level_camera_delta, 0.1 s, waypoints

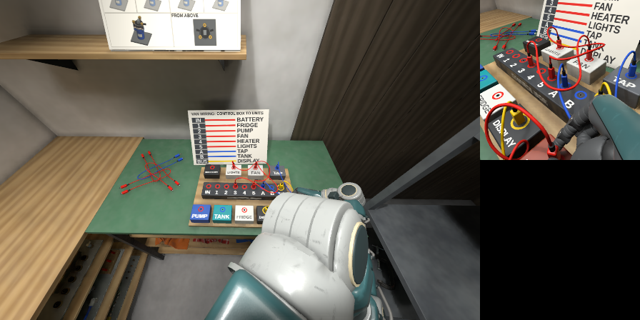R 210 636 286, -57 75 -34, -49 3 87, 1, tips 14 35 123, 17 57 124, 7 45 62, -10 43 55, -22 42 51. Base. Head -54 49. Camera 1521, 0 76 65, 100 0 0

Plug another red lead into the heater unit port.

R500500500501500500501t502510497i501490496m500499501r500499501l501500501 B500500500 E503500
